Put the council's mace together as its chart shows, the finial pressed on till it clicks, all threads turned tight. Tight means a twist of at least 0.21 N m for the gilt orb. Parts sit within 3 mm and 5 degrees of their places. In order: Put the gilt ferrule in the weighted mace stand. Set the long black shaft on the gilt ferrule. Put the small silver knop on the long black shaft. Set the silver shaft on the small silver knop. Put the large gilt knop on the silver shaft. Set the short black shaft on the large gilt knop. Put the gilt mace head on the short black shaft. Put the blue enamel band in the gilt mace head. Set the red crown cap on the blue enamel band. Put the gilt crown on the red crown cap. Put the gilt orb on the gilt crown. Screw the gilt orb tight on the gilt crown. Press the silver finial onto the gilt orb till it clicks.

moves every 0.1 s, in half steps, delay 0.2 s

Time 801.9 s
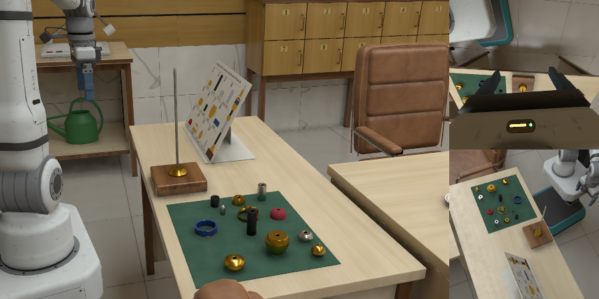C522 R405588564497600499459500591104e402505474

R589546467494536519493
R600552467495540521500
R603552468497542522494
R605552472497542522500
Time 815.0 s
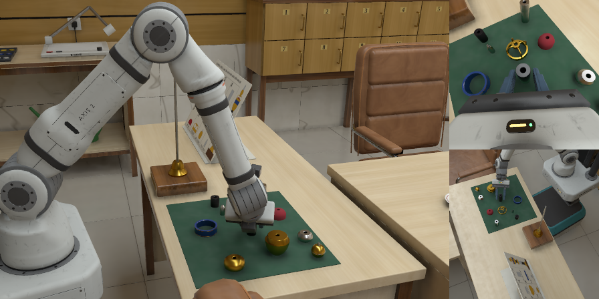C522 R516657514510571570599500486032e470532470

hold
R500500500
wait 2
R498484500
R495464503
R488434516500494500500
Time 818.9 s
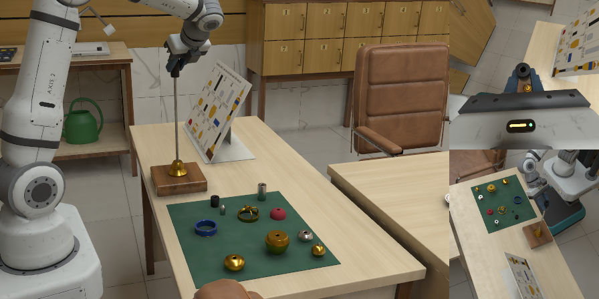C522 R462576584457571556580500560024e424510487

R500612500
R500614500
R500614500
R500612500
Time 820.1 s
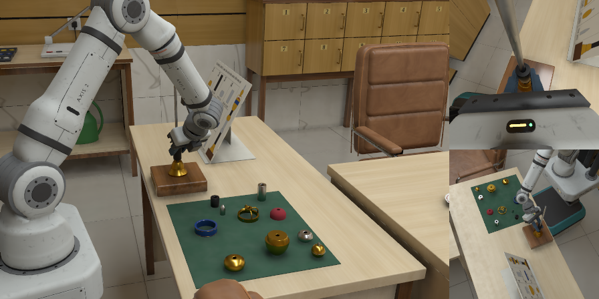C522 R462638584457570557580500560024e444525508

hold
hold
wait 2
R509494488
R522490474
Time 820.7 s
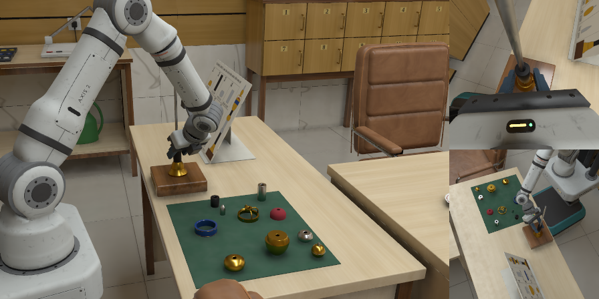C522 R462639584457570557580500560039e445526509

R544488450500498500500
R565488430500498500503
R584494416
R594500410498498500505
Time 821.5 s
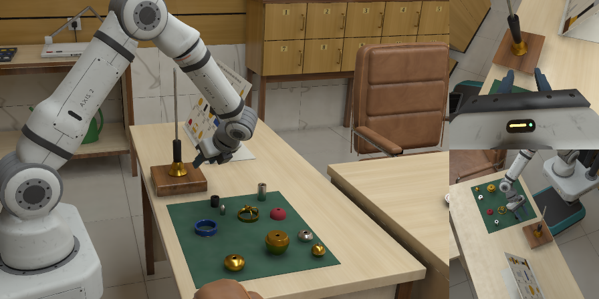C522 R486637561456571556579500562044e456527496

R602522412
R602524412498498500500
R601524414498496500500
R601524414500496500504
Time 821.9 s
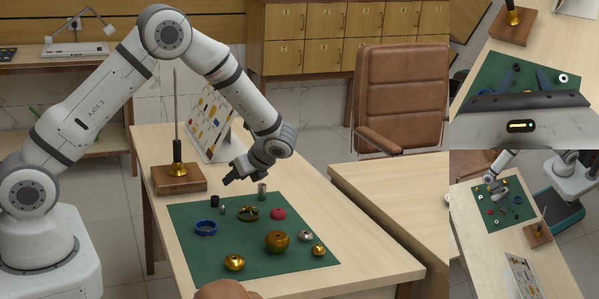C522 R507641542455570555577500563048e470535488

R602524412
R601522414500498498500
R593522420498496498500
R581520430
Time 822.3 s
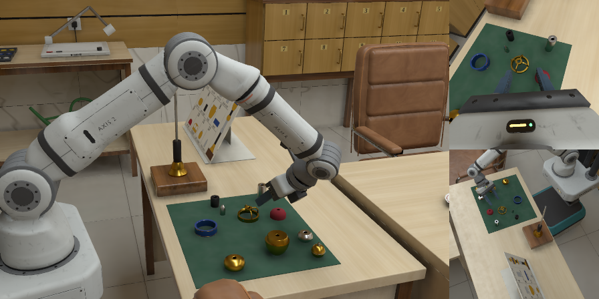C522 R529646524453570554576500565052e483548479

R558514449500498500500
R538508469500500500503
R517502487
hold
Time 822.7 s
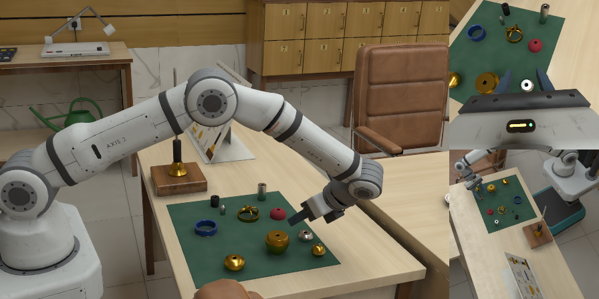C522 R546650509452570553574500567052e492563472

hold
R500500502
hold
hold
hold
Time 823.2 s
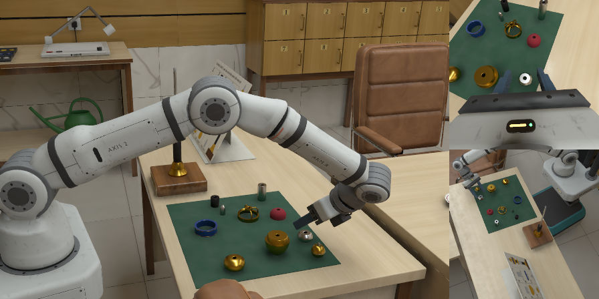C522 R548651507453571553574500567055e493566471

R500506500
R498516500
R498532500
R498542502
R500538502
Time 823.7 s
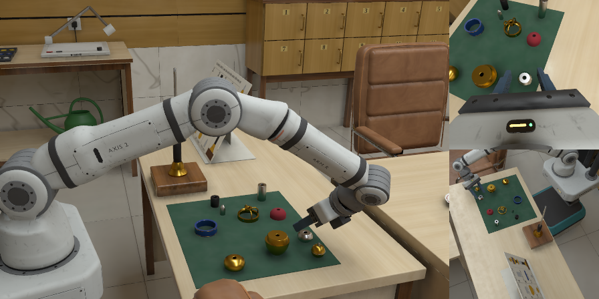C522 R548653507453571553574500567055e494566471

R500528500500500500473
R500516500
R500508500
hold
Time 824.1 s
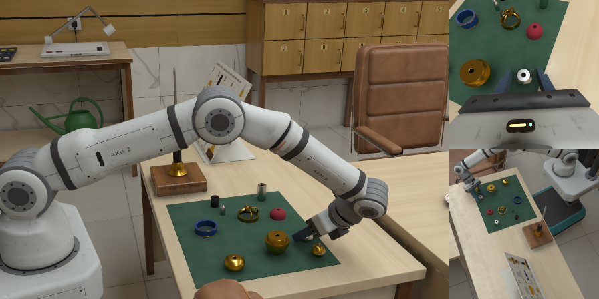C522 R547660507453571553574500567048e495571471

hold
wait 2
R498486500
R495468503
R483438513
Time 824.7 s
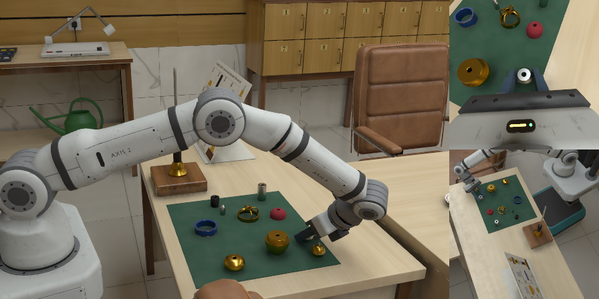C522 R548661507453571553574500567037e495571471

R470418526
R454402541
R441400552500502500500
R433404561
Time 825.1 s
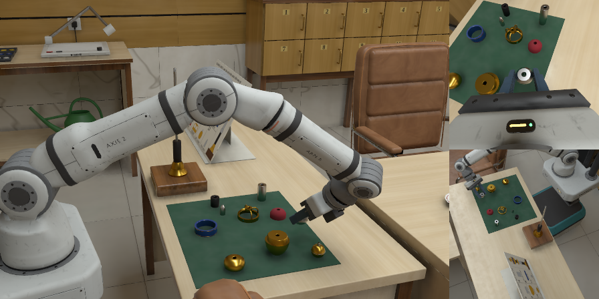C522 R543647511453571553575500567037e491562472

R429408562
R428412564502502500500
R426412566
R424412567500502500500
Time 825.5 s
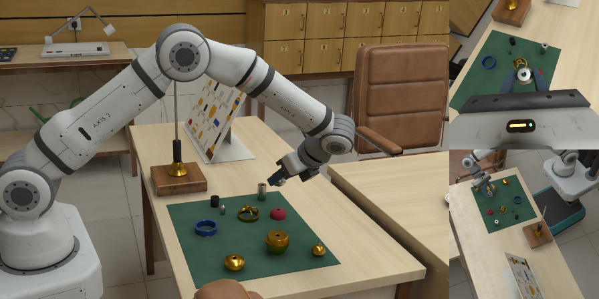C522 R529627524454571553575500566037e478542478

R424414567500502502500
R424416567
R426418567502502500500
R423420569500502500500
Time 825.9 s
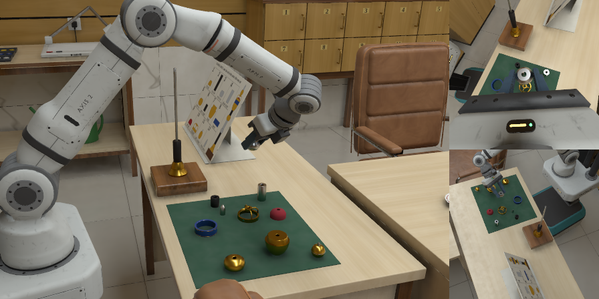C522 R513609538455571554577500564037e462527482

R421420569500502500500
R421420571500502500500
R421422571
R420424572502502500500
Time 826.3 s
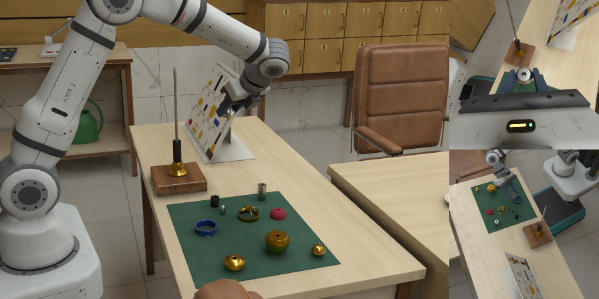C522 R497593552456571554578500563037e446517484

R420426572502504500500
R418428572
R418432572
R423446571500502502500
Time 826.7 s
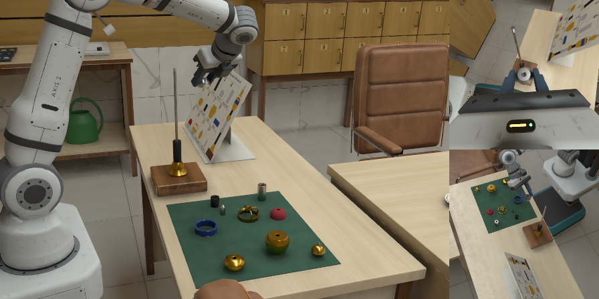C522 R480577568457571556579500562037e432512485

R430464566
R450488548502502500500
R473504529
R489508512
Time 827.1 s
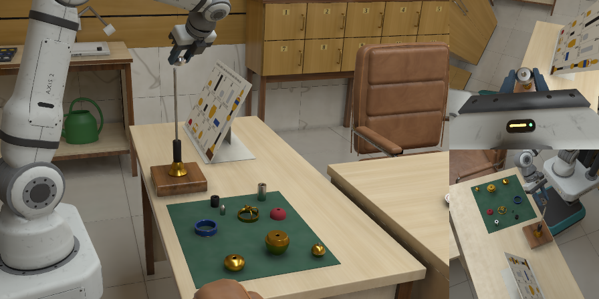C522 R464567582457571556579500561037e423509486

hold
hold
hold
hold
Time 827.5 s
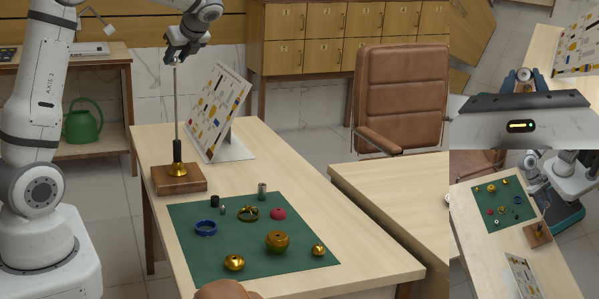C522 R462568584457571557580500560037e422509486

R500508500
R500516498
R502522498
R502524500
R500534500
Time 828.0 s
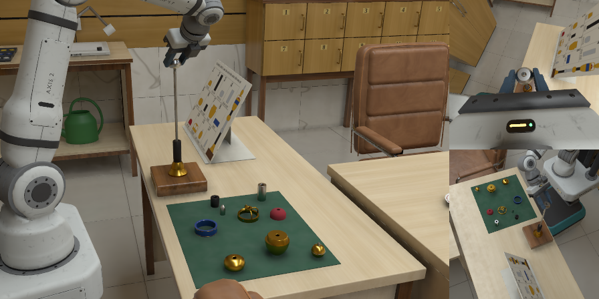C522 R462571584457571557580500560037e422509486

R498548500
R500570500
R500590500
R500602500
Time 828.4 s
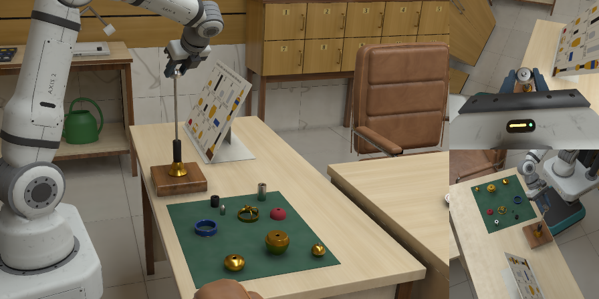C522 R462579584457571557580500560037e424510488

R500606500
R500608500
R500606500
R500600498
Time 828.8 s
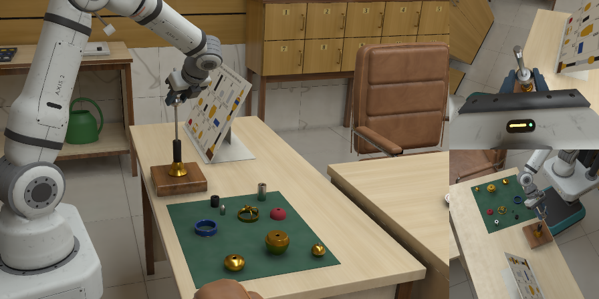C522 R462601584457571557580500560037e429513493

R500590498
R500568500
R500544500500500500515
R498522500
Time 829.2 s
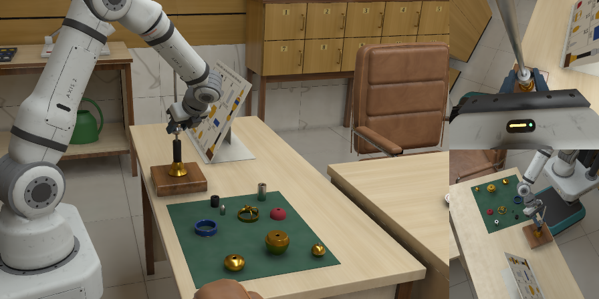C522 R462621584457571556580500560037e436518500

hold
R500502500
R500500500
hold
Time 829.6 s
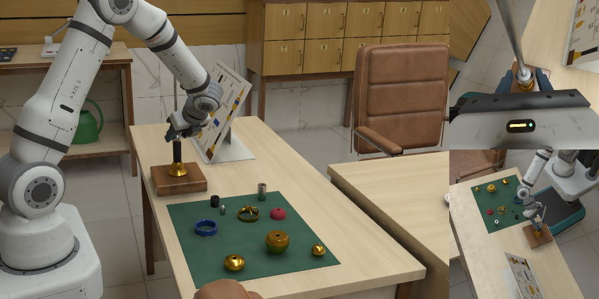C522 R462625584457571557580500560052e439520503

hold
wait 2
R508496490
R521492480
R545492465
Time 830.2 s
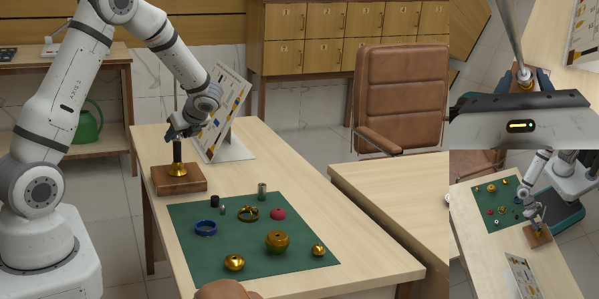C522 R462626584457571556580500560052e439520503

R565498455500500500497
R583510451
R592518455
R597528460
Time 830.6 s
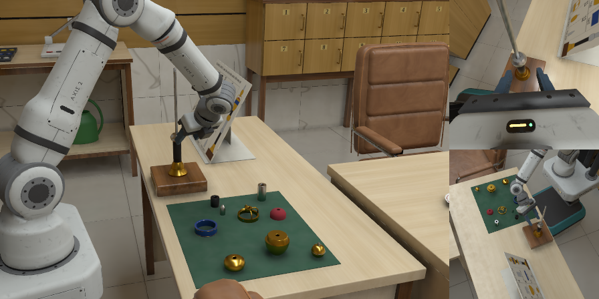C522 R473625576457570557580500560051e443520500

R598532464500500500496
R597536468
R595538470
R594540472
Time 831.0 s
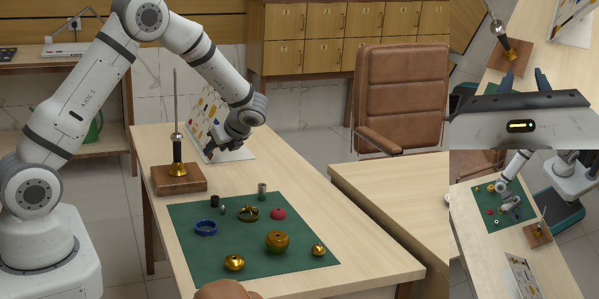C522 R493630568457570557580500561045e455527498

R594540474498500498497
R591540477
R582536479
R561528485500502500500
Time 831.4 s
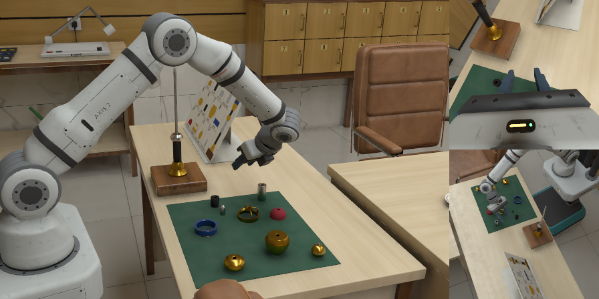C522 R513639562457571556579500561042e469539498

R537516490
R517506496
hold
R500500500
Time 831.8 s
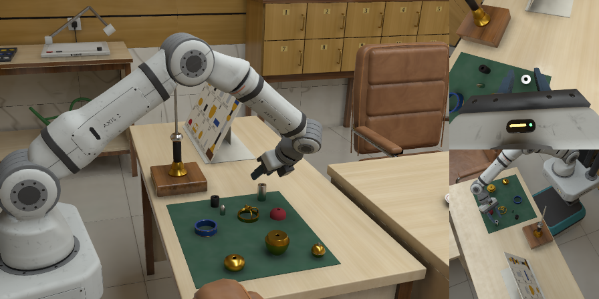C522 R524644560457571556580500560042e478549497

hold
R498502500
R498512500
R498526500
R500546502
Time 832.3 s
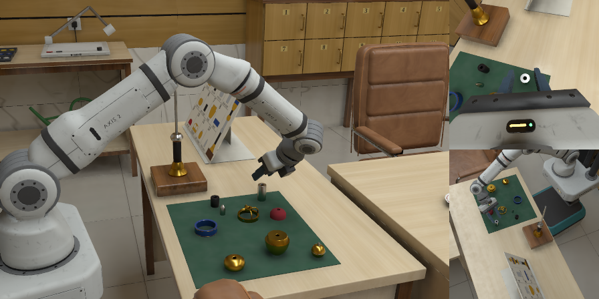C522 R525644559458571556580500560042e478550497

R500558502
R500554500
R500540500500500500473
R500524500
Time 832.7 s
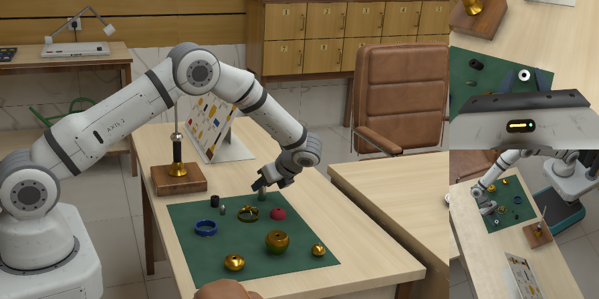C522 R524654560457571556580500560042e481554498

R500510500
hold
hold
hold
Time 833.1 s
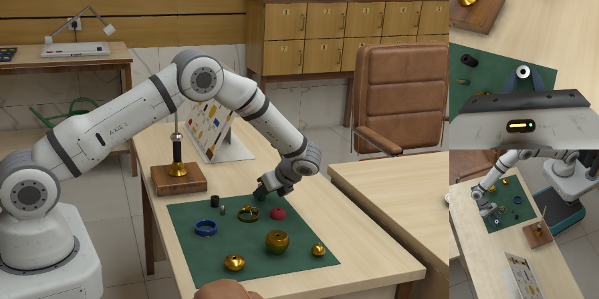C522 R524659560457571556580500560024e483558499

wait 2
R498486500500500500490
R496468501
R489440504
R480418508
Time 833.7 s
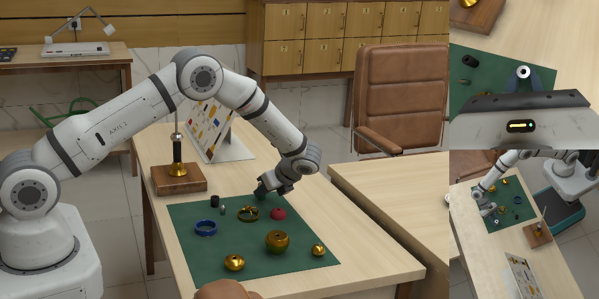C522 R524657560457571556580500560023e483557499

R467404511
R458400515
R449402517
R447406519
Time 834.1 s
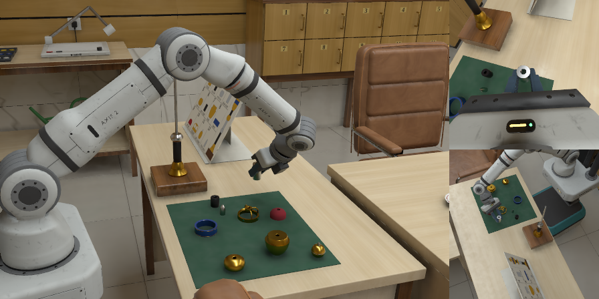C522 R519640561458571556580500560023e476546498

R444408520
R444408522
R442408522
R440408521
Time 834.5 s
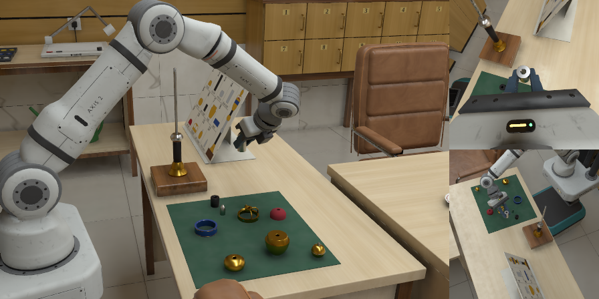C522 R508621566458571556580500560023e463533496

R438410521
R440410521
R438412523
R438412523
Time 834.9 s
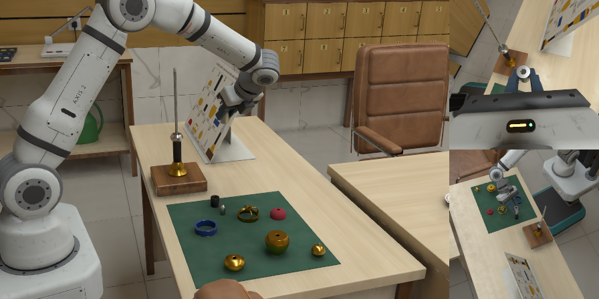C522 R495602570458571556580500560023e449522494

R436414523
R436414523
R433416524
R431420526
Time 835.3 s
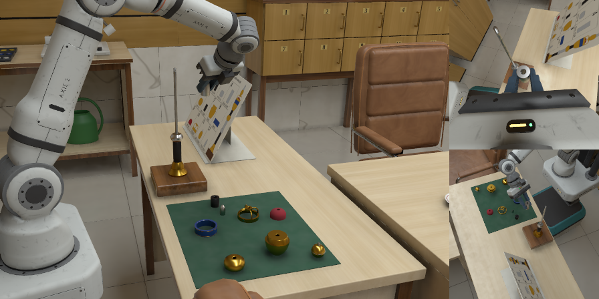C522 R482583575458571556580500560023e436515490

R430430530
R434444530
R451474526
R471500520
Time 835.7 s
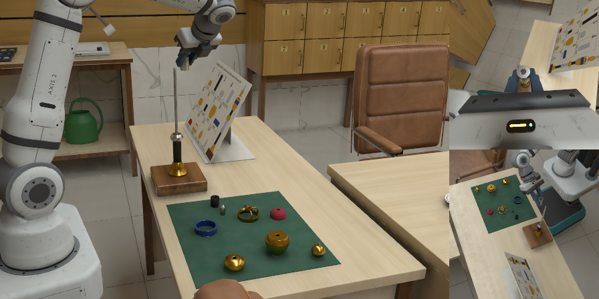C522 R468568581457571556580500560023e426510486

R487508511
hold
hold
hold
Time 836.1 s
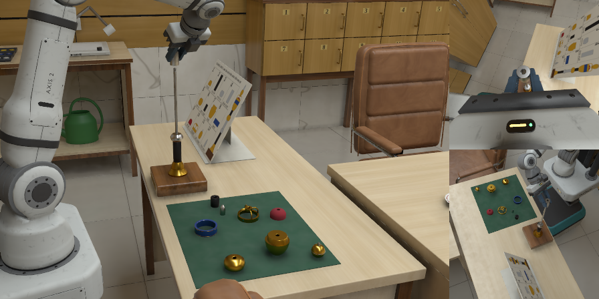C522 R462567585457571556580500560023e422509486

R502508498
R502516498
R500520498
R500522500
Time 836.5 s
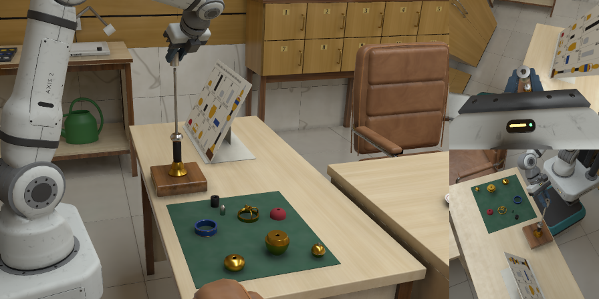C522 R462568584457571556580500560023e422509486

R500528500
R500540500
R498560500
R500578500
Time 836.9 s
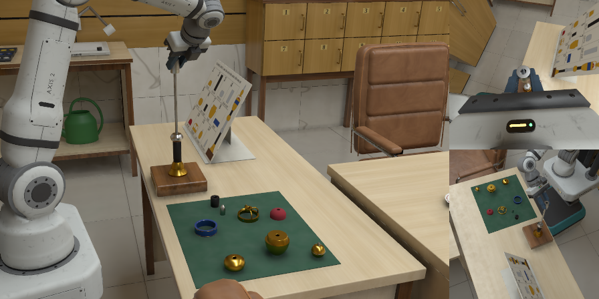C522 R462573584457571556580500560023e423510487

R500592500
R500598500
R500600500
R500600500
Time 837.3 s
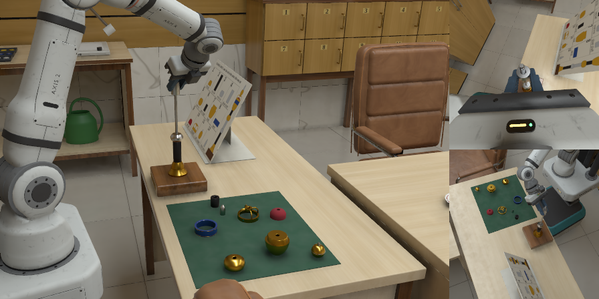C522 R462590584457571556580500560023e426511490

R500594498
R500582498
R498560498
R500540500500500500516
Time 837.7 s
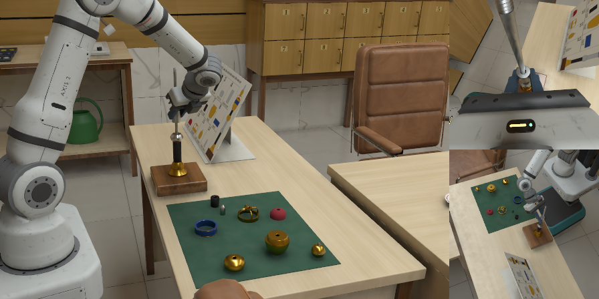C522 R462611584457571556580500560023e432515496

R500520500
R500508500
hold
hold
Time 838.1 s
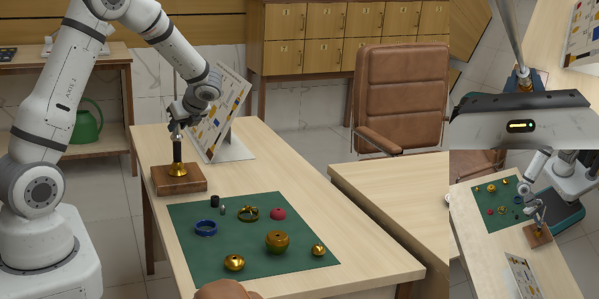C522 R462618584457571556580500560032e436518500

hold
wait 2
R507494489
R516492475
R530492447
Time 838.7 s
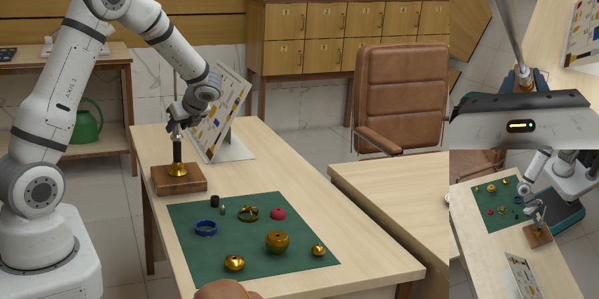C522 R462618584457571556580500560039e436518500

R541496425500500500504
R545502410
R544512403500500500503
R541522400
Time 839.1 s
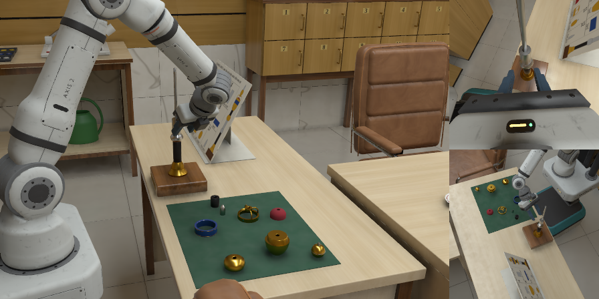C522 R469617572457571556580500560043e437516495

R539526400
R538530402
R538532402500500500505
R536534402
